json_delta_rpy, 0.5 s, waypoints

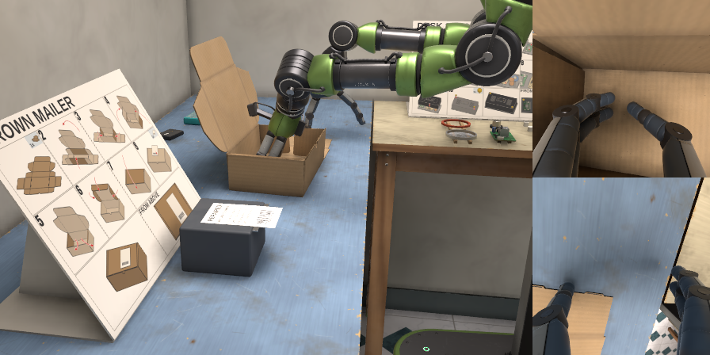R 419 -293 832, -21 -11 -97, -95 -21 23, 126, tips 0 -74 146, 12 74 146, -12 74 147. L 564 51 822, 36 7 -93, -18 -97 -14, 17, tips 0 17 145, 12 -17 147, -12 -17 147. Base. Camera 431 1221 1252, 10 -93 -35, -99 -11 -1

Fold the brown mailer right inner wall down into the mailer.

{"right": {"position": {"x": 0.2, "y": 0.3, "z": -2.2}, "rotation": {"roll": 14.0, "pitch": 1.4, "yaw": 2.9}, "thumb": {"thumb_x": 0.0, "thumb_y": -6.9, "thumb_z": -3.4}, "index": {"index_x": 0.0, "index_y": -0.1, "index_z": 0.1}, "middle": {"middle_x": 0.0, "middle_y": -0.1, "middle_z": 0.1}}, "left": {"position": {"x": -1.7, "y": 0.5, "z": -10.6}, "rotation": {"roll": 0.5, "pitch": 0.5, "yaw": 0.0}, "grip": 0.30, "thumb": {"thumb_x": 0.0, "thumb_y": 20.5, "thumb_z": 5.0}, "index": {"index_x": 0.0, "index_y": -0.4, "index_z": 0.1}, "middle": {"middle_x": 0.0, "middle_y": 0.4, "middle_z": 0.2}}, "base": {"forward": 0.0, "left": -0.1, "turn_left": 0.0}}
